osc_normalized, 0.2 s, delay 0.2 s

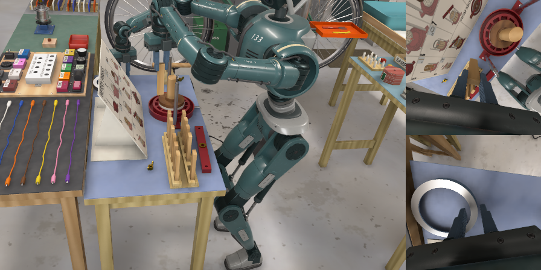R 564 -340 45, 0 0 -100, -95 -32 0, 28. L 443 26 267, 0 0 -100, -95 -31 0, 23. Base. Camera 598 1235 872, -22 -78 -59, -98 20 9

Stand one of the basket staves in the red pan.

[0.000, 0.000, 0.000, 0.000, 0.000, 0.000, 0.49, -0.153, -0.155, -0.139, 0.001, -0.005, -0.193, 1.00, 0.000, 0.000, 0.000]
